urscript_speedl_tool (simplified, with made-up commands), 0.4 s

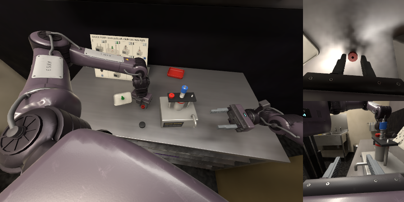R 279 424 213, -100 4 -5, -5 0 100, 64. L -56 580 387, 0 100 0, 91 0 -42, 36. Base. Camera 606, 0 81 59, 100 0 0

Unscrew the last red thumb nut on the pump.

right: speedl(in_tool([0.000, 0.000, 0.000, 0.00, 0.00, 0.00]), a=5)
right: rq_move(107)
left: speedl(in_tool([-0.002, 0.011, -0.097, 0.00, 0.01, 0.99]), a=5)
left: rq_move(180)
set_base([0.000, 0.000, 0.000])
